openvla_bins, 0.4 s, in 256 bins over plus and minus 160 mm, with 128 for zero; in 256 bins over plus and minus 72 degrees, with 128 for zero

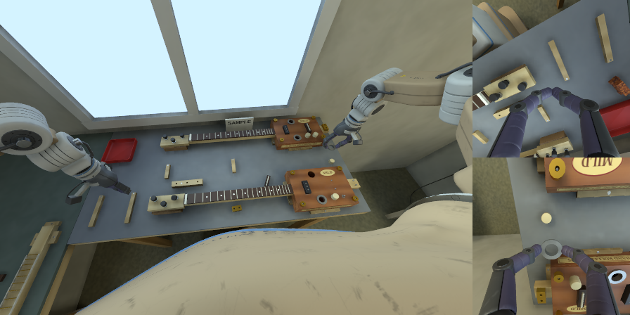R 436 -52 715, 0 53 85, -100 2 -1, 31, tips 0 -23 146, 0 24 146. L -387 114 541, 0 54 84, -96 -25 16, 0, tips 0 9 145, 0 -5 146. Base. Head -14 57. Camera 644, 0 -54 -84

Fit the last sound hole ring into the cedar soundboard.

86 155 82 128 127 125 32 128 128 128 128 128 128 128 128 128 128 128 128 0 128 128 128 128 128 128 128 128 128 128 128
